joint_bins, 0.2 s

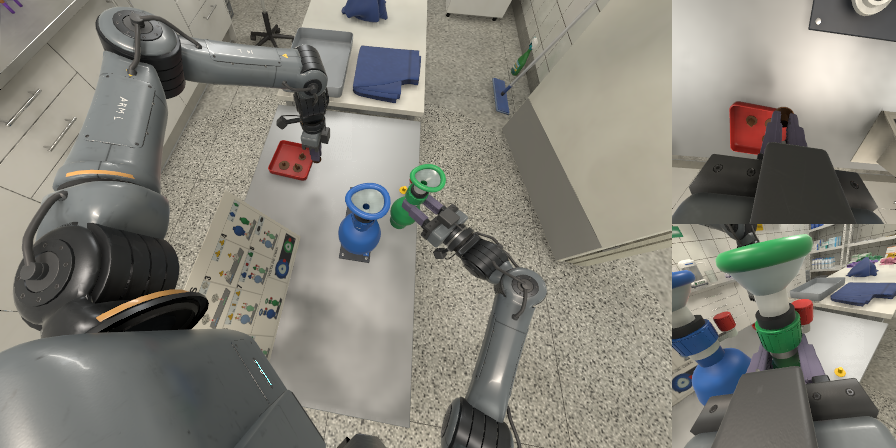R joints 35 3 -26 70 -66 3 18, 540 136 963, 5 99 -14, 100 -6 0, 38. L joints 102 61 -124 85 -67 8 60, 484 475 867, 0 -1 -100, -81 -59 1, 11. Torso joints 399. Base. Head 49 67. Camera 198 44 1507, 25 29 -92, 76 -65 0

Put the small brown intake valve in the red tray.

128 128 128 128 128 128 128 0 128 139 123 109 131 134 106 0 129 128 128 128 128 128
